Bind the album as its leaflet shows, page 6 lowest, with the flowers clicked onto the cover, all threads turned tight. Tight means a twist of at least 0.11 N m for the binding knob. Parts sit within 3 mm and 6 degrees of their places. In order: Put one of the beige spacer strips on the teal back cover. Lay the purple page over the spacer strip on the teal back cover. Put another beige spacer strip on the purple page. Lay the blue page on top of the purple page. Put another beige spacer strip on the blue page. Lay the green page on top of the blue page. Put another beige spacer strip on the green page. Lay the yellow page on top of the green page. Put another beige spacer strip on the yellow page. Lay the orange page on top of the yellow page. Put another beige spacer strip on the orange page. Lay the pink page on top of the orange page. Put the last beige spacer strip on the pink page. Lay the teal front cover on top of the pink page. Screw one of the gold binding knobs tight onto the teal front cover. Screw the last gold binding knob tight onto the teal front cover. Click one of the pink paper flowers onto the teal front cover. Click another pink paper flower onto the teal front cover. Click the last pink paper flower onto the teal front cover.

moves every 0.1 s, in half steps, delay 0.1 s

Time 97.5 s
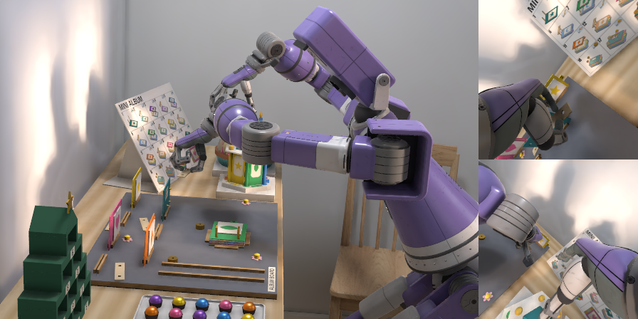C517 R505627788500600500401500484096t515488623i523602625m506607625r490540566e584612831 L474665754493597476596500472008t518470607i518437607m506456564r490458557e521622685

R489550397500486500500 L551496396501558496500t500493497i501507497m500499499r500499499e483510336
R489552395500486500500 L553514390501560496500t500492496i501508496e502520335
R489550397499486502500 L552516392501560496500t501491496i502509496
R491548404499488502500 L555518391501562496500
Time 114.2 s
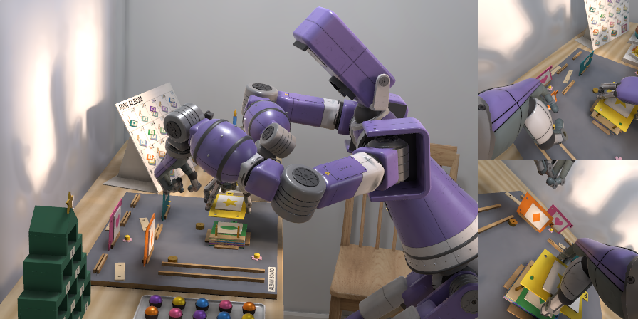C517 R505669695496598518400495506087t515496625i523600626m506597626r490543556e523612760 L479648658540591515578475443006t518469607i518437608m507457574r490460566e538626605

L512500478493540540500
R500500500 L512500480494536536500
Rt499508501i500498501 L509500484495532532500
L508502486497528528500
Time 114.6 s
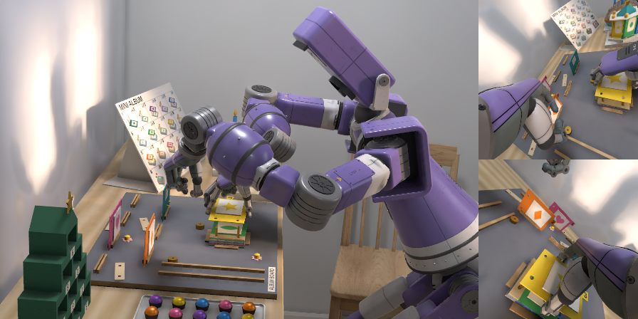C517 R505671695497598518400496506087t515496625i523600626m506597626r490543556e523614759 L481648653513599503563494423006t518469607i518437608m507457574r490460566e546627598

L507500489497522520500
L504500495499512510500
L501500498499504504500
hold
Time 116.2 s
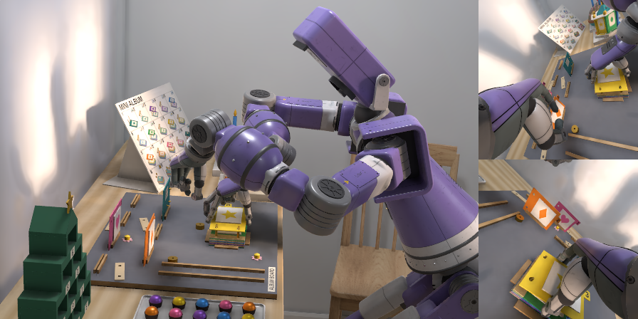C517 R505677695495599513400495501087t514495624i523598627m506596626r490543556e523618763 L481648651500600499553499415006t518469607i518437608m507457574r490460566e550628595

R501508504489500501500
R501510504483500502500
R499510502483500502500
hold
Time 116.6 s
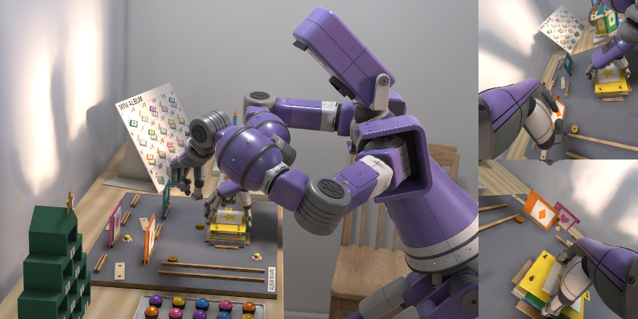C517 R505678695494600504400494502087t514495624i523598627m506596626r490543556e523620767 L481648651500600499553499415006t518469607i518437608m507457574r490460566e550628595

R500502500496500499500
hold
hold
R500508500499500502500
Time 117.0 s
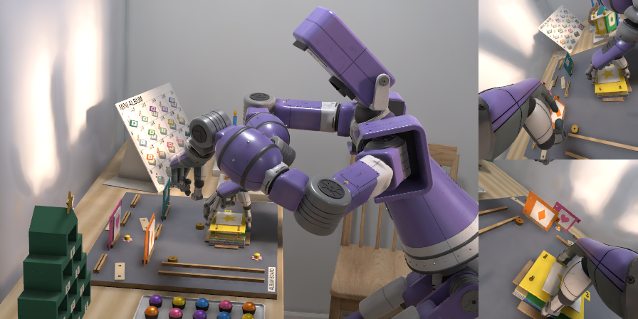C517 R505679695494600500400494502087t514495624i523598627m506596626r490543556e524621769 L481648651500600499553499415006t518469607i518437608m507457574r490460566e550628595

R502518501497500503500
R502520501
R500516500498500501500
R500510500
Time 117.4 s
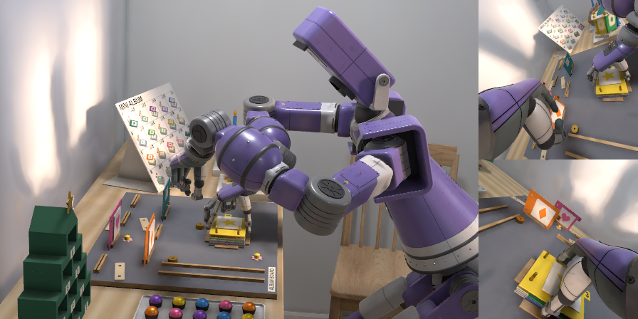C517 R505682695493600499400493502087t514495624i523598627m506596626r490543556e524623769 L481648651500600499553499415006t518469607i518437608m507457574r490460566e550628595

Rt501509501
hold
hold
Rt500504501m500497500 L486512492500486500500t499505500i499495500
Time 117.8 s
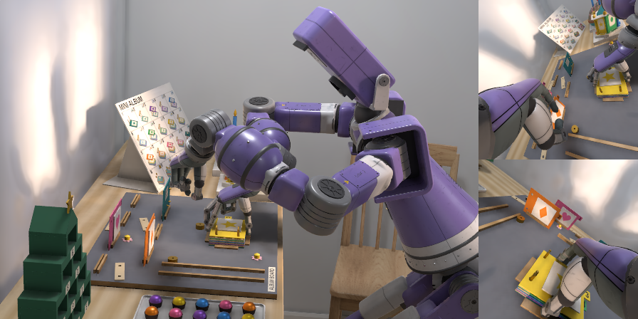C517 R505683695492600498400492502087t515495624i523598627m506596626r490543556e524624770 L481648651500600499553499415006t518469607i518437608m507457574r490460566e550628595

R500502500t499500500i500501500m500501500e499496502 L471526486500472500500t499506500i499494500
Rt499499500e499496502 L458538478500458500500
Rt500499500i500502499m500502500 L451544474500450500500
R500488500t500498500i500501500m500502500 L444548470499444502500
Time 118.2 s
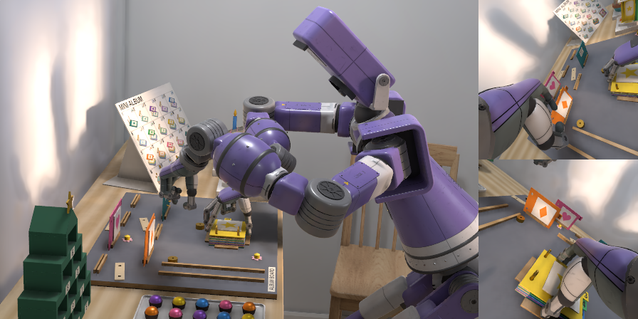C517 R505683695492600498400492502090t514493624i523599626m506597626r490543556e524624770 L475655647501600499571499430015t517474607i517432608m507456574r490460566e550629595

R499472502t500498500m500503500 L439552471499440502500
R500450508500498500500t500495499i500503499m500508500r500498504e503466513 L438554471499438502500
R499434518500494500500i500504499r500499505e507456527 L438552469499438502500
R493432550501486498500i500504499r500499505e521454574 L440552469499440502500
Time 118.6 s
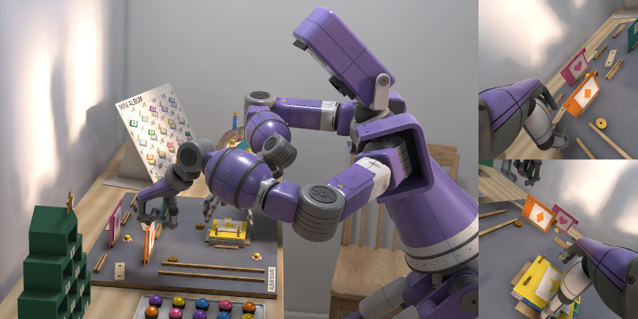C517 R505675696492600498400492501096t514489623i523601626m506603626r490542558e524620771 L462666641501600500594499467015t517474607i517431608m507456574r490460566e548633597

R490440584502478494500i500503499r500499505 L441550472499442502500
R486444604502474494500r500499505 L445546475498446501500
R488452605502472494500r500499504 L452542479498452501500
R488456596502474494500 L460540481499460502500
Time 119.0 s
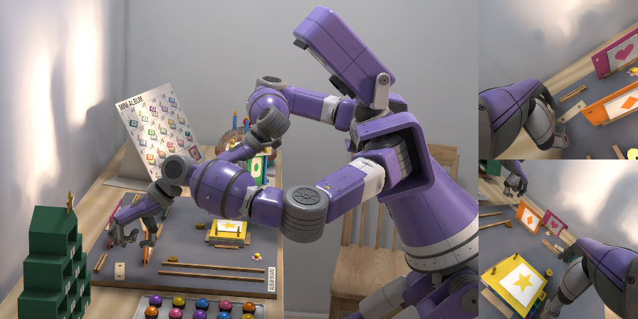C517 R503663714495600498401495485096t515488623i523603625m506606626r490541565e532612791 L450676635501600500600499508015t517475607i517431608m507456574r490460566e542636603

R489460586504478495500e572486586 L469540485499470502500
R491466572503480497500e563488565 L482538491498482499500e485508517
R491472562501484496500e553496550 L493534496498492499500
R493476550501488498500e542500536 L499520498
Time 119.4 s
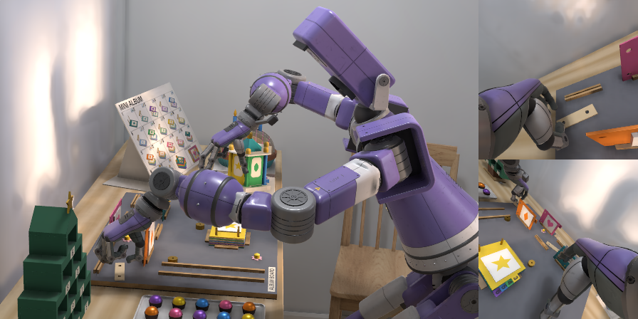C517 R501655732499600499405499468096t515488623i523603625m506606626r490540566e547610811 L444684632501600500596499527015t517475607i517431608m507456574r490460566e537639609

R494482538501490498500e531500525
R496492522e516498511
hold
hold
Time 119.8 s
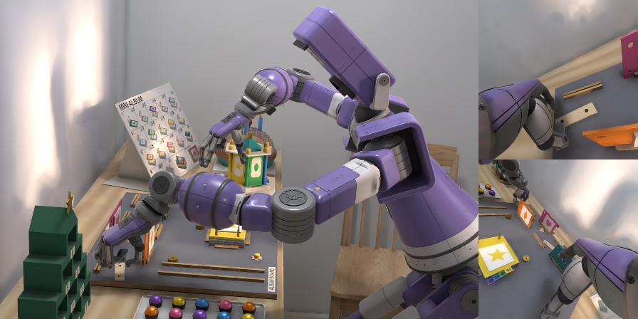C517 R500652739500600499407500463096t515488623i523603625m506606626r490540566e554610817 L444686632501600499596500527015t517475607i517431608m507456574r490460566e537640609

R500498500
L500500500
L499510502502500501500
L499520502
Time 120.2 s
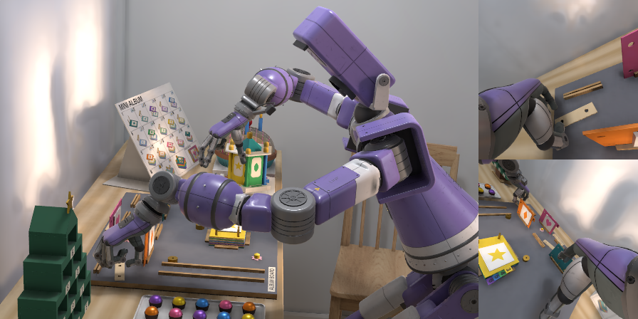C517 R500651739500600499407500463096t515488623i523603625m506606626r490540566e554610817 L444686632500600500596500527015t517475607i517431608m507456574r490460566e537640609

L499524502
L500524500
L500520500
L500514500
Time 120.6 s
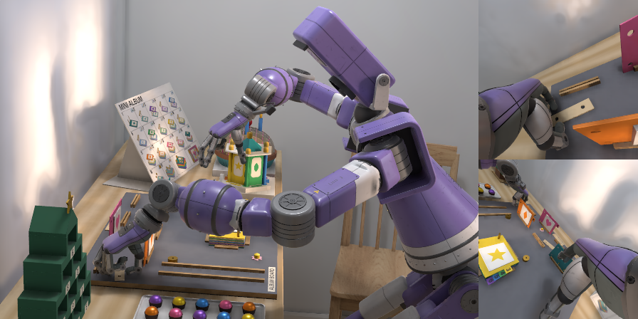C517 R500651739500600500407500463096t515488623i523603625m506606626r490540566e554610817 L444691632501600500596499527015t517475607i517431608m507456574r490460566e537642610

hold
hold
Lt500497499i500503500
Lt501495499i501505500
Lt501495500
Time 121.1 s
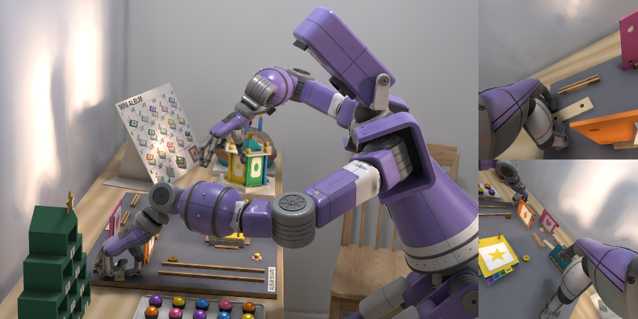C517 R500651739500600500407500463096t515488623i523603625m506606626r490540566e554610817 L444692632500600500596500527013t517473606i517433607m507456574r490460566e538642610

L500504500i500504500
Li500504501
Lt500500499i500502499m500500499
L500502500500498500500t500499498i500503498m500500497r500499498
L502486501t500497498i501505498r500500497
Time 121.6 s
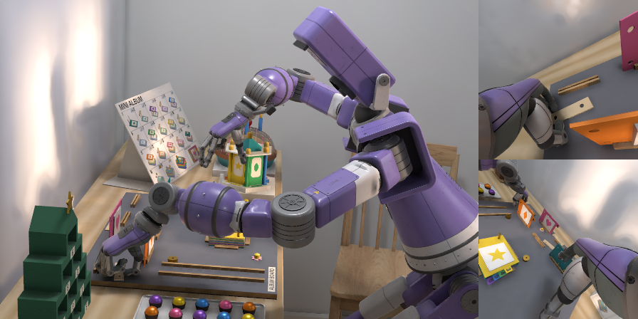C517 R500651739500600500407500463096t515488623i523603625m506606626r490540566e554610817 L444692632500600500596500527009t517471607i518437608m507456574r490460566e537642610

L502464501t500496499m500500497r500500497
L498436499m500500497r500500497
L499414502500502500500t500495498i501506498m500500497
L503396503500504500500t500494498m500500497r500499498
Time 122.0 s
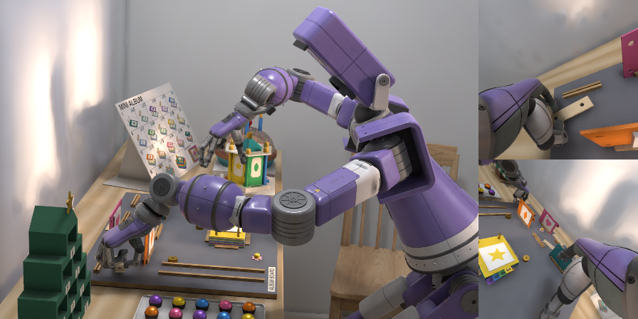C517 R500651739500600500407500463096t515488623i523603625m506606626r490540566e554610817 L444685632500600500596500528008t518470606i518437607m507456570r490460562e537640609

L512390509500510500500t500493497i501507497m500500497r500499498e496454491
L533412532501532498500e510464480
L554444554501554498500t501491496i502509496m500499498r500499498e525482469
L564482563502564499500e532498467
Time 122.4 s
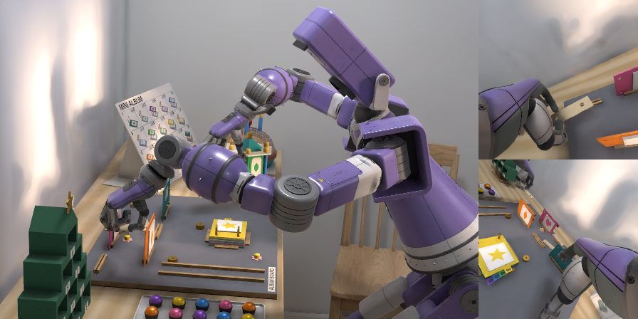C517 R500651739500600500407500463096t515488623i523603625m506606626r490540566e554610817 L447663636500600500599500516008t518470607i518437608m507456566r490458560e537632606

L567504566502568499500t501490495i502510495m500499498r500499498
L568514564503566497500
L569516566503568497500
L570518569503570497500m500500498r500500498
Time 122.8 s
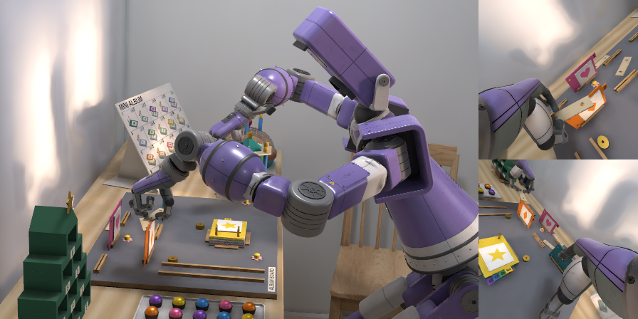C517 R500651739500600499407500463096t515488623i523603625m506606626r490540566e554610817 L461662649501600501595499469009t518470607i519438608m507455564r490457557e544632600

L569516566503568497500
L568516568503568497500
L568516568503568497500
L568516568503568497500e488512513
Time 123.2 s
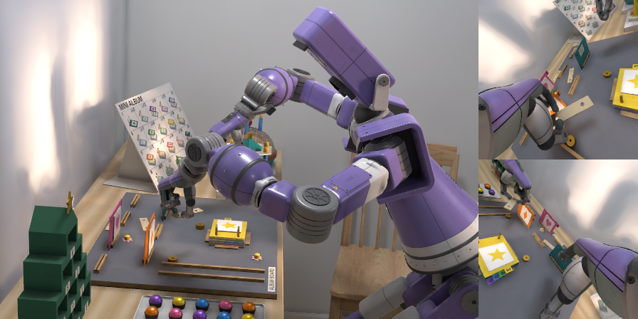C517 R500651739500600500407500463096t515488623i523603625m506606626r490540566e554610817 L476665663503600501568498427009t518470607i519438608m507455563r490457556e546635600

L565516565502566499500e485510517
L560514560502560499500
L556514555503554497500
L546516546503546497500
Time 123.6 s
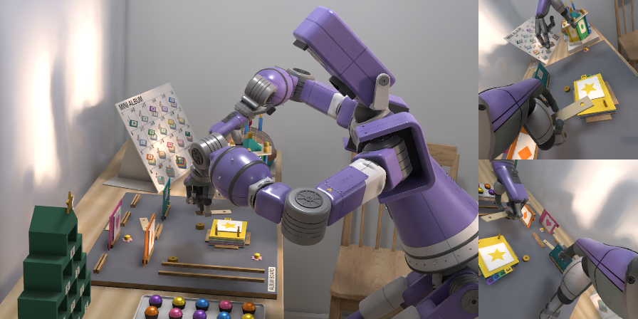C517 R500651739500600500407500463096t515488623i523603625m506606626r490540566e554609817 L490668677504600500526499403008t518470607i519438608m507455562r490457555e542638603

L538520537501536498500
L523528523501522498500
L510532509501510498500
L501522502
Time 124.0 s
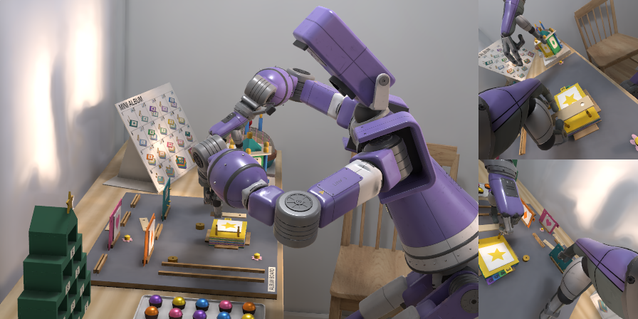C517 R500651739500600500407500463096t515488623i523603625m506606626r490540566e554609817 L498672685505600500499500400008t518470607i519438608m507455562r490457555e539641607

L500508500
hold
hold
L496508499496496501500
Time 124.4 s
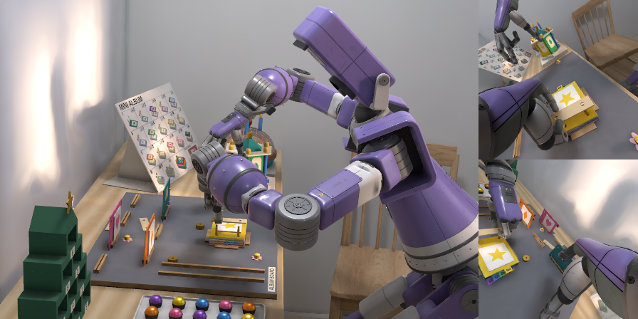C517 R500651739500600500407500463096t515488623i523603625m506606626r490540566e554609817 L499675686506600500498500400008t518470607i519438608m507455562r490457555e540643608

L494516498489492501500
L496516499
L500514500
L500514500
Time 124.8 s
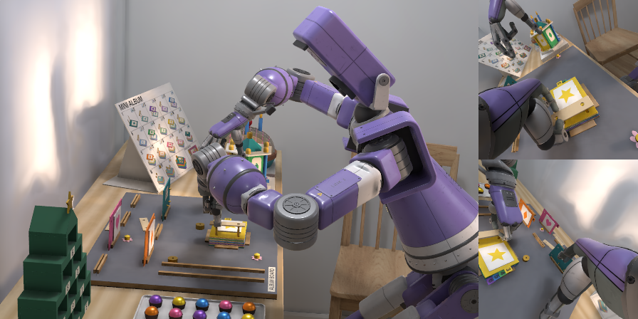C517 R500651739500600500407500463096t515488623i523603625m506606626r490540566e554609817 L498678685505600495501495400008t518470607i519438608m507455562r490457555e539643608

L500512500
L500512500
L500514500
hold
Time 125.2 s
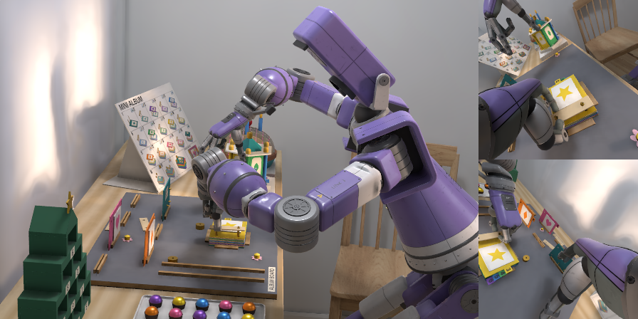C517 R500651739500600500407500463096t515488623i523603625m506606626r490540566e554609817 L498681685505600495501495400008t518470607i519438608m507455562r490457555e540644608

hold
hold
L500510500499502502500
L500516500499502504500
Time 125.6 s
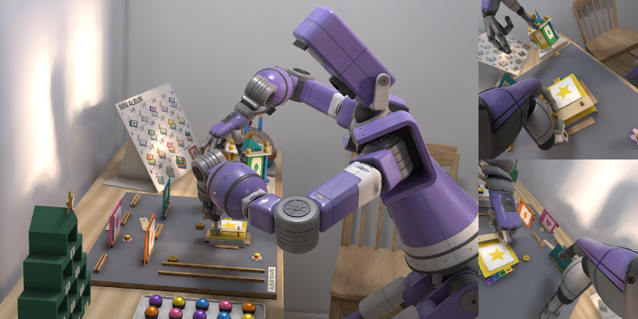C517 R500651739500600500407500463096t515488623i523603625m506606626r490540566e554609817 L498682685505600495501495400008t518470607i519438608m507455562r490457555e540644608

L502512501
hold
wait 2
L500502500t500495498i501505498
Lt500500499i500501500
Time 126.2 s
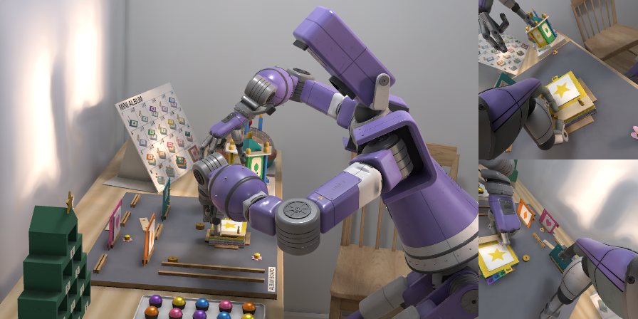C517 R500651739500600500407500463096t515488623i523603625m506606626r490540566e554609817 L498684685504600495500495400008t518470607i519438608m507455562r490457555e540645608

L500504500t500501500i500499500
L500500500t500502500i500498500
L500488500t500503501i500497500
L498468499t499504500i499495500m500501505r500501504
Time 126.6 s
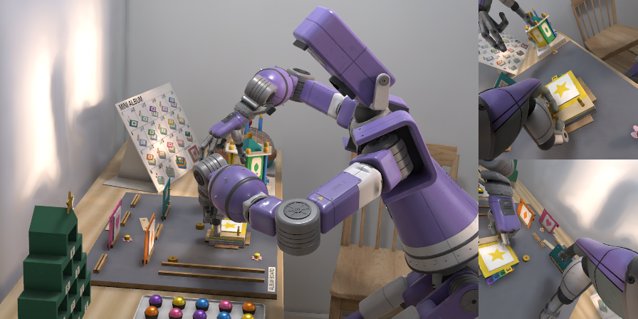C517 R500651739500600500407500463096t515488623i523603625m506606626r490540566e554609817 L498684685504600495500495400010t518471607i519437608m507455562r490457555e540646608

L493446496502494499500m500502507r500501505e493472494
L486434490502484499500m500502508r500500506
L466444472505464495500m500500506r500501506
L449464457508446494500m500499504r500501505
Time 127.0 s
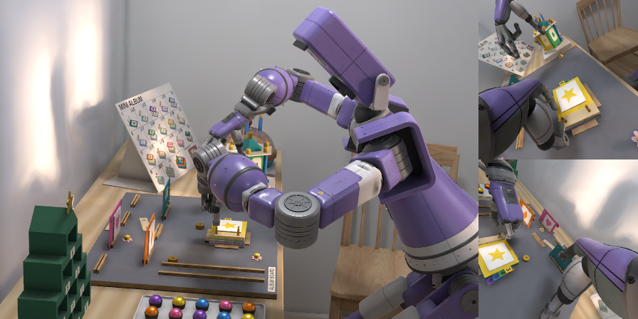C517 R500652739500600500407500463096t515488623i523603625m506606626r490540566e554610817 L497674684504600496506496400015t517475607i518432608m507457569r490458560e539641607

L441478449508436492500m500499503
L439484448508434492500
L441488449508434492500
L441486449508434492500
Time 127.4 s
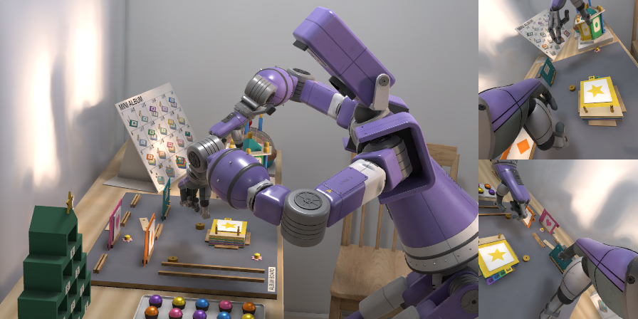C517 R500651739500600500407500463096t515488623i523603625m506606626r490540566e554610817 L485668675510599506548500412016t517475607i518432608m507456574r490459565e543638602

L441486449508436492500r500501501
L439486448508434492500e509484488
L443488449508434492500
L445486450508436494500
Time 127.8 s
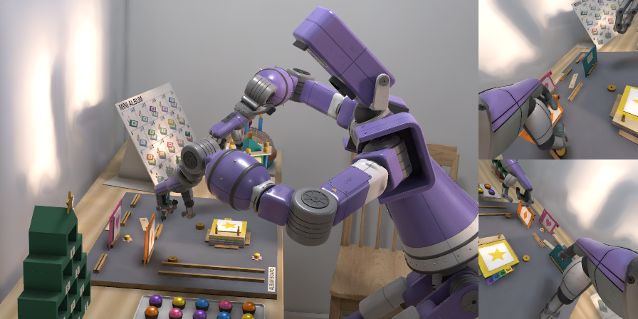C517 R500651739500600500407500463096t515488623i523603625m506606626r490540566e554610817 L472665664511598518584500446016t517475607i518432608m507456574r490460566e546635600

L448488455508440494500
L453488460507446496500
L461494467505454495500
L469500471504462495500
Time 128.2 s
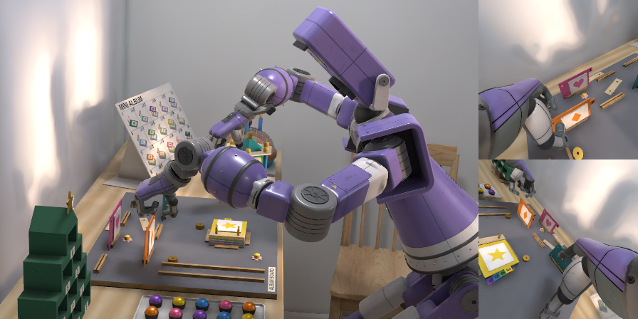C517 R500651739500600500407500463096t515488623i523603625m506606626r490540566e554610817 L461662654506596528599498488016t517475607i518432608m507456574r490460566e545634600

L480516482503476497500
L489528493502488501500
L497524497
hold
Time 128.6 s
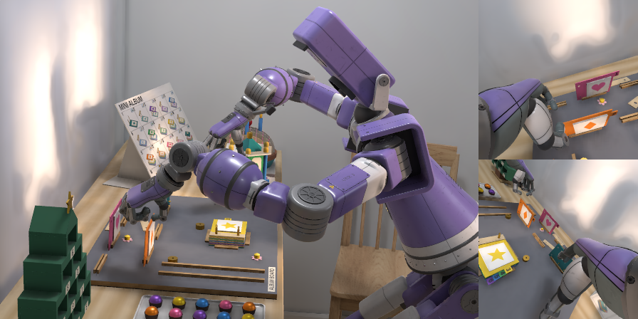C517 R500651739500600500407500463096t515488623i523603625m506606626r490540566e554610817 L456665650502595531600495508016t517475607i518432608m507456574r490460566e544635601

hold
hold
L501510502t500495500i500505500
L501522502
L502528501
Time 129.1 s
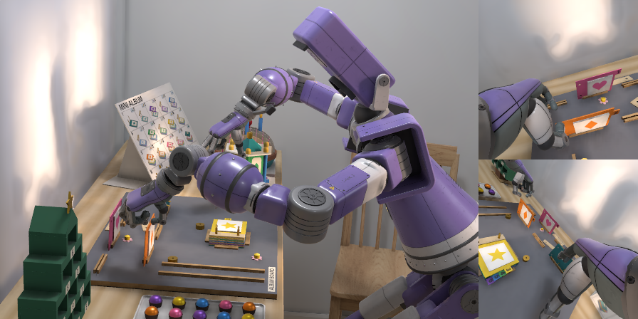C517 R500651739500600500407500463096t515488623i523603625m506606626r490540566e554610817 L456667650502595531600496508014t517474607i518433608m507456574r490460566e544636601

L502526499t500498500i500502500
L500520500t500498500
L500516500t500501499i500503499r500500499
Lt500500499i500500499r500499500
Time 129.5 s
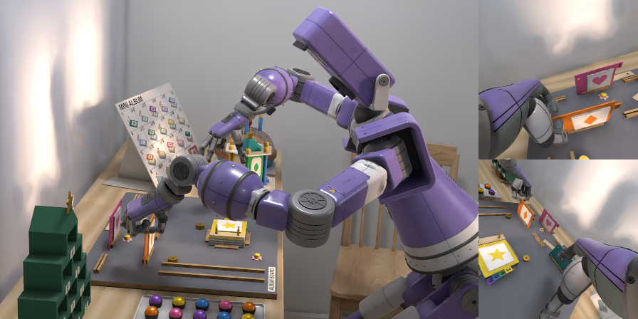C517 R500651739500600500407500463096t515488623i523603625m506606626r490540566e554610817 L456672650502595531600496508007t517469607i518437608m507456574r490460566e545638601

Lt500499500
Lt500499500i500499500
hold
Lt500498500i500502501
Lt500495500i500504500
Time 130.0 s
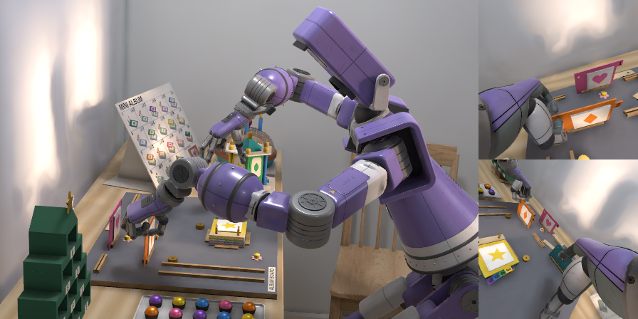C517 R500651739500600500407500463096t515488623i523603625m506606626r490540566e554610817 L456673650502595531600496508007t517469606i518437607m507456574r490459566e545638601

Li500505500
Li500505500
Li500505500
Lt500499500i500505500
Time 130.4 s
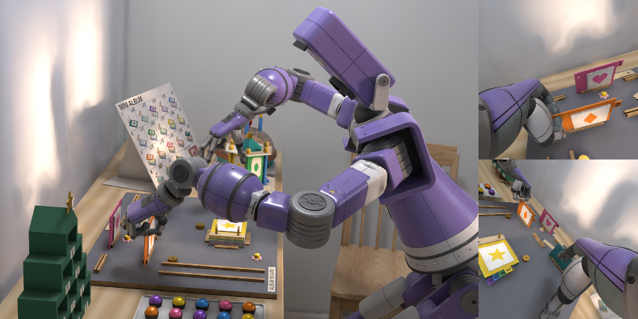C517 R500651739500600500407500463096t515488623i523603625m506606626r490540566e554610817 L456673650502595531600496508000t517464606i518443608m507456574r490459566e545638601

Lt501498500i501505500
Lt500497500
R499498496501498502500
R490488475502496509500 L500488500t500498498i500503498
